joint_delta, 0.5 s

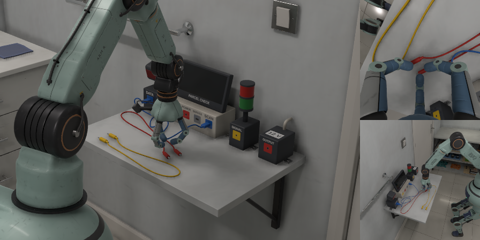R joints -1 35 103 0 34 5, 475 8 820, -1 0 -100, 100 -6 -1, 24, tips 0 -24 133, 16 9 133, -16 9 133. Torso joints 250. Base. Camera -916 -806 1666, 79 44 -43, 49 -87 1

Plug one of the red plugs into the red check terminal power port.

R479535499494463527489t500505498i496498498m504498498 B500500500
